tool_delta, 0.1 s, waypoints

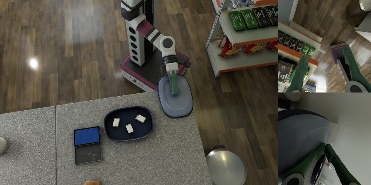R 115 963 425, 14 37 -92, 5 -93 -37, 0. L 631 871 809, 0 100 0, -60 0 -80, 100. Camera 997, -4 91 40, 100 4 0

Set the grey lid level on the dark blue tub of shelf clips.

R492516488500500499512 L500500501
